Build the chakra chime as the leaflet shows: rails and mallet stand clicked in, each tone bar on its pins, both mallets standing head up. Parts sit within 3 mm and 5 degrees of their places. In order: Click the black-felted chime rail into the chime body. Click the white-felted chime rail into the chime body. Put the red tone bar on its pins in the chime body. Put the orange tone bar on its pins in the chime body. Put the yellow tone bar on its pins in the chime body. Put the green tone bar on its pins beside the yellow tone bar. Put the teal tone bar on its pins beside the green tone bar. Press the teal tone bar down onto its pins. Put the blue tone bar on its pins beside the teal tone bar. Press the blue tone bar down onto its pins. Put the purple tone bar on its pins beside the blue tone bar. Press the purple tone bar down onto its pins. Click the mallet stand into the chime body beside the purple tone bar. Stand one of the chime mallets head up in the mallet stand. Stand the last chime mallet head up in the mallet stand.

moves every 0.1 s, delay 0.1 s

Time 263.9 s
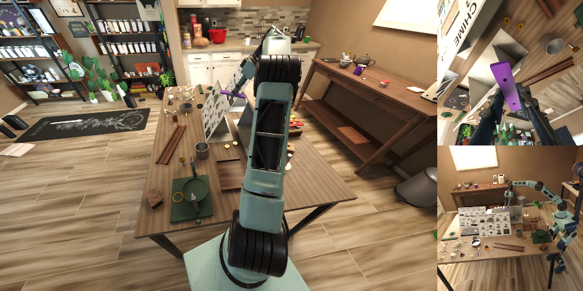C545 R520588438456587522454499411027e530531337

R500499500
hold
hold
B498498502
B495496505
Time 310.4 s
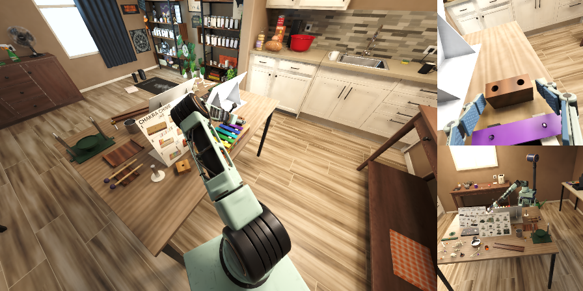C545 R530648461548558566581499442102e475559344

R488483483500500501500
R483477477499500501500
R479474473498500501500
R475474469497500501500e492465471
R473476466497500502500e493465469
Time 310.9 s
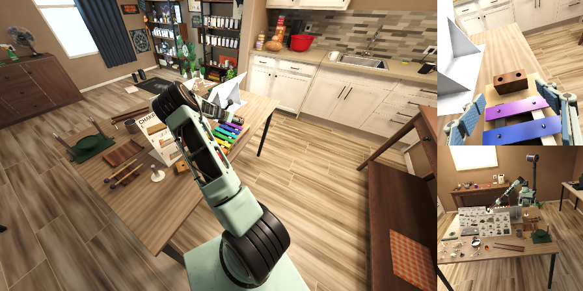C545 R520636448546560565582499442102e469544332

R470481462497500502500e494468468
R468487461496501502500e495472468
R465492460496501502500e495476468
R465495460496500502500e495479469
R466499460496500502500e495483470
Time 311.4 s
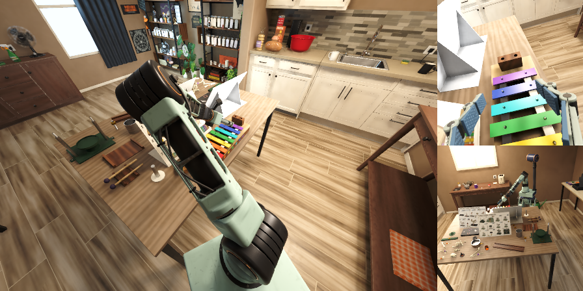C545 R502629426543566562582499443102e465529313

R465501460496500502500e497485472
R464502460496500502500
R463503460496501502500
R462505461497501502500
R461505462497500502500
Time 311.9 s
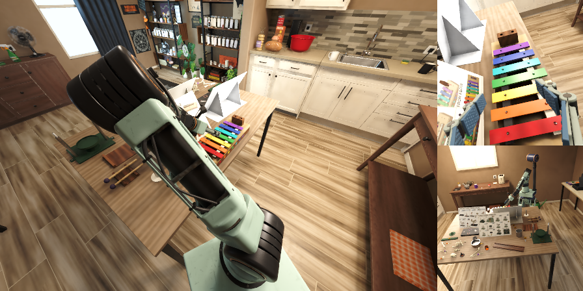C545 R482630404540571558582500443102e463522298

R460505464496500502500
R460505465496500502500
R458504467496500502500
R456504467496500502500
R456505469496500502500e492503488
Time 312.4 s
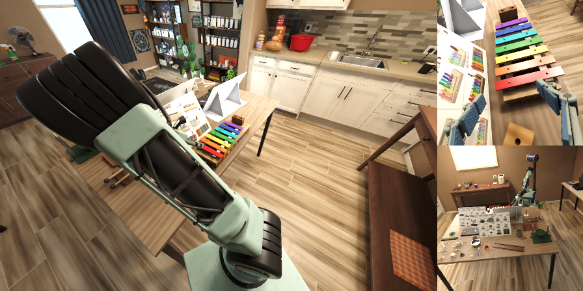C545 R462631387537575554583499444102e463520290

R454505472497500502500
R453504473497500502500
R453504474496500502500
R453504477496500502500
R451505479497500503500
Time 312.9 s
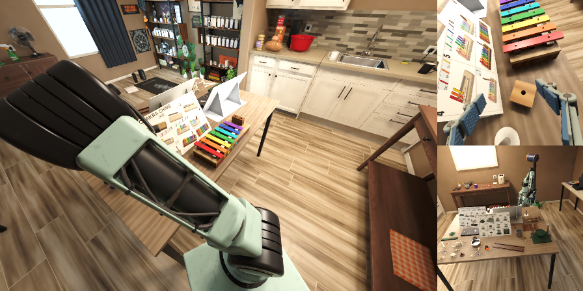C545 R436634372535580549582499443102e457522285

R451505480497500503500
R450504481497499503500
R450504482497499502500
R450504483497499502500e481522500
R449505484497500503500e480525501
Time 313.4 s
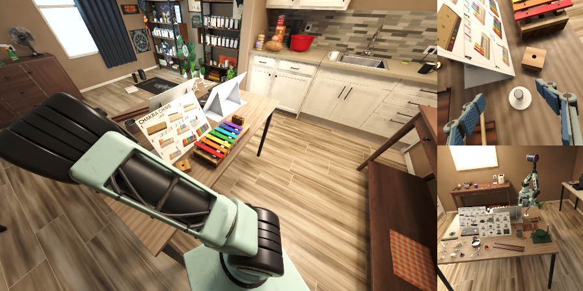C545 R408636361531584545583499444102e449531286

R450506484497500503500e481528504
R449508484497499503500e480533506
R451510486497499503500e480537506
R457511488497500503500
R464511490498500502500
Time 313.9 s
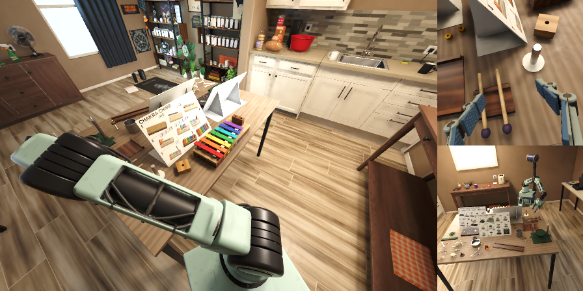C545 R381640353528588540583499444102e438549288

R474509493499499502500
R484507496499499502500
R493503499
hold
hold
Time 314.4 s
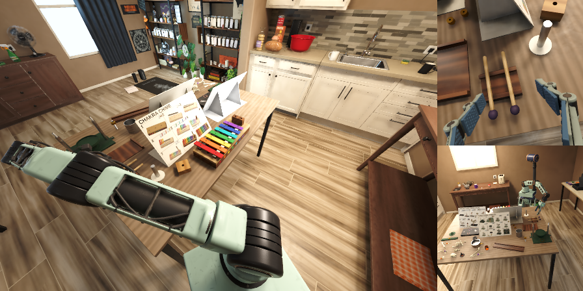C545 R371644350526589538583500444102e433563291

hold
R500501501500500500460
R500503502500500500460
R501506504500500500460
R502507505500501500460
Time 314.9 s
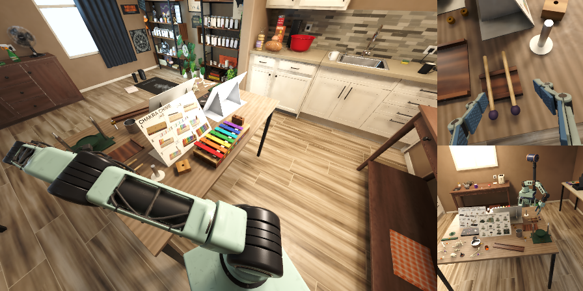C545 R371645351526589538583500444082e432564291

R503509505500501500460
R502511506500501500461
R502512506
R503512506
R504513507
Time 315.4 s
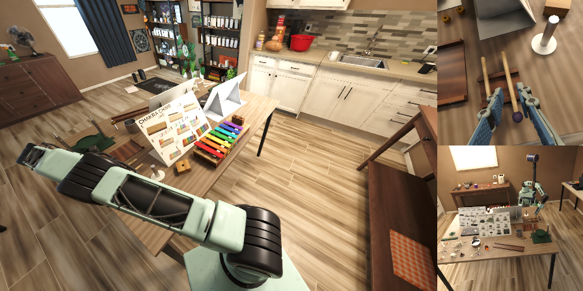C545 R372650353526589537582500443030e432566293

R504515508500501501500
R504518508
R505519508
R505518508
R504515507
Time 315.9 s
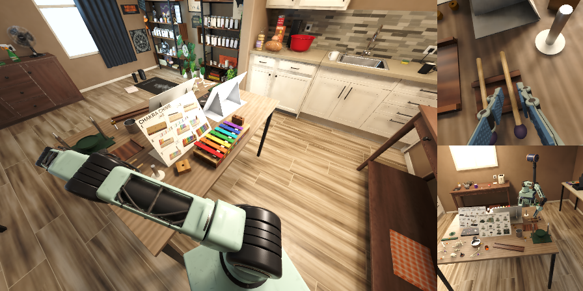C545 R375661358526589537582500442030e432570296

R502510504
R501506502
R501502501
hold
hold
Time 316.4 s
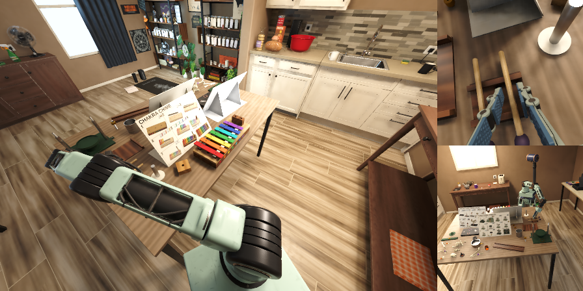C545 R376664360526589537582500442030e432571297

hold
R500500500500500500470
hold
hold
hold
hold
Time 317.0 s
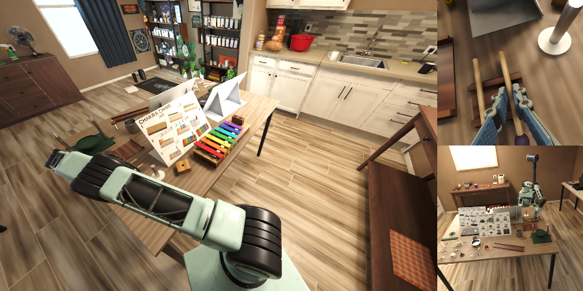C545 R376664360526589537582500442011e432571297

hold
hold
hold
R500495500
R500489500501501500500
